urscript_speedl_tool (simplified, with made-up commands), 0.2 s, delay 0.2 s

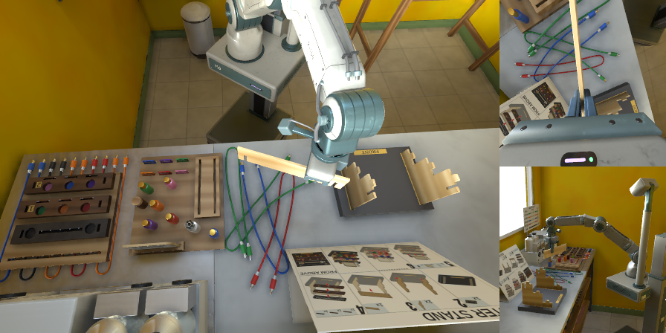R 151 494 198, 0 100 -1, 31 1 95, 6. Base. Camera 740, 1 92 40, 100 -1 0

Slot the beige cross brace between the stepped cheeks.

speedl(in_tool([0.002, 0.001, -0.003, 0.00, 0.00, 0.00]), a=5)
rq_move(255)
set_base([0.191, 0.010, 0.56])
